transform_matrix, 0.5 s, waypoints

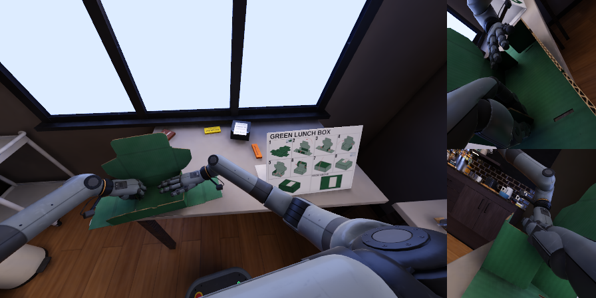R 487 80 796, -12 50 -86, 7 86 50, 28, tips 57 104 74, 33 143 96, 6 153 101, -21 141 102. L 524 273 799, 17 1 -99, -18 98 -2, 0, tips 18 -40 122, 24 -54 123, 6 -54 122, -13 -52 120. Base. Head -14 46. Camera 122 -22 1428, 68 -17 -72, -25 -97 0
right matrix: -0.990 0.071 -0.120 0.487 0.001 0.865 0.502 0.080 0.140 0.497 -0.857 0.796; gripper: 0.028; thumb: 0.057 0.104 0.074; index: 0.033 0.143 0.096; middle: 0.006 0.153 0.101; ring: -0.021 0.141 0.102
left matrix: -0.968 -0.184 0.169 0.524 -0.184 0.983 0.012 0.273 -0.169 -0.020 -0.985 0.799; gripper: 0.000; thumb: 0.018 -0.040 0.122; index: 0.024 -0.054 0.123; middle: 0.006 -0.054 0.122; ring: -0.013 -0.052 0.120
base: 0.000 0.000 0.000
head: -0.251 0.801

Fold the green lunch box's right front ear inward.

right matrix: -0.985 0.093 -0.144 0.491 0.008 0.864 0.503 0.081 0.171 0.494 -0.852 0.790; gripper: 0.029; thumb: 0.061 0.101 0.074; index: 0.033 0.142 0.096; ring: -0.022 0.144 0.097
left matrix: -0.969 -0.183 0.167 0.523 -0.184 0.983 0.009 0.275 -0.166 -0.022 -0.986 0.779; thumb: 0.021 -0.067 0.109; index: 0.023 -0.041 0.117; middle: 0.006 -0.051 0.121; ring: -0.013 -0.049 0.119
base: 0.000 0.000 0.001
